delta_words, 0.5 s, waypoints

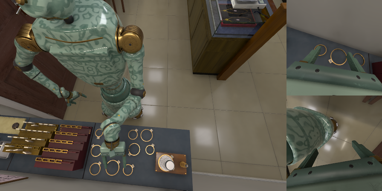R -634 1104 448, 24 97 8, -87 25 -43, 110. L -168 729 -60, 2 63 -78, -100 0 -3, 84. Base. Camera 1650, -3 92 40, 100 4 0

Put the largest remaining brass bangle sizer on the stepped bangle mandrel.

R right 0 L left 29 down 32 near 15 tipaway 0 B500500500
